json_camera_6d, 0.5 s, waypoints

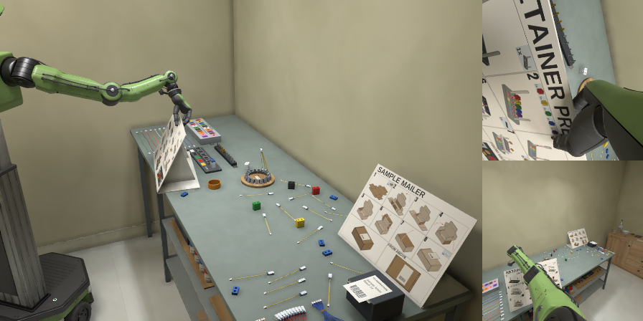R -293 -170 2034, -16 92 -37, 82 33 46, 0, tips 14 39 124, 21 52 125, 4 52 126, -12 50 120. Base. Camera 913, -1 -91 -41
{"arm": {"position": [-0.293, -0.170, 2.034], "rotation": [-0.547, 0.231, 0.805, 0.822, 0.330, 0.464], "gripper": 0.000, "thumb": [0.014, 0.039, 0.124], "index": [0.021, 0.052, 0.125], "middle": [0.004, 0.052, 0.126], "ring": [-0.012, 0.050, 0.120]}, "base": [0.000, 0.000, 0.000]}

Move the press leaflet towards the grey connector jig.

{"arm": {"position": [-0.289, -0.167, 2.038], "rotation": [-0.552, 0.221, 0.804, 0.819, 0.323, 0.473], "gripper": 0.000, "thumb": [0.012, 0.038, 0.124], "index": [0.021, 0.051, 0.125], "middle": [0.004, 0.050, 0.125], "ring": [-0.012, 0.049, 0.120]}, "base": [0.000, 0.000, 0.000]}
